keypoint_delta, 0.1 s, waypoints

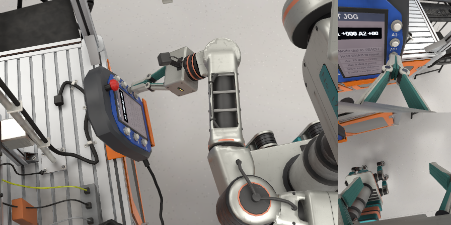R -40 778 775, 0 100 0, -20 0 98, 144. L -106 917 534, -78 62 8, 11 0 99, 0. Camera 1078, -2 89 45, 100 3 0

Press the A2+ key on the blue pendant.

R500500500501500495499500504 L491504498
